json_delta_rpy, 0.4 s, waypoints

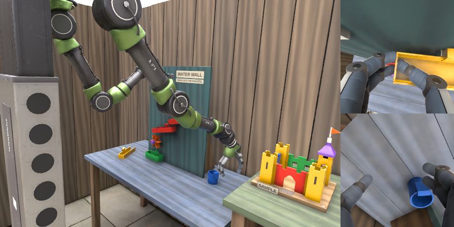R 677 -350 99, 0 0 -100, -86 51 0, 78, tips 0 -48 146, 12 47 147, -12 47 146. L 640 84 441, 57 25 -78, 4 -96 -28, 0, tips 0 5 144, 12 -8 146, -12 -8 146. Base. Camera -308 -829 588, 72 67 -18, 69 -72 4

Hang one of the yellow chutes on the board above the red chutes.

{"right": {"position": {"x": -0.2, "y": -0.1, "z": 0.2}, "thumb": {"thumb_x": 0.0, "thumb_y": -0.2, "thumb_z": 0.0}, "index": {"index_x": 0.0, "index_y": 0.3, "index_z": 0.0}, "middle": {"middle_x": 0.0, "middle_y": 0.2, "middle_z": 0.5}}, "left": {"position": {"x": 0.7, "y": 0.1, "z": -5.6}, "rotation": {"roll": 0.4, "pitch": 0.0, "yaw": 0.0}, "thumb": {"thumb_x": 0.0, "thumb_y": -21.0, "thumb_z": -11.0}, "index": {"index_x": 0.0, "index_y": 19.0, "index_z": -9.0}, "middle": {"middle_x": 0.0, "middle_y": 20.0, "middle_z": -10.0}}}
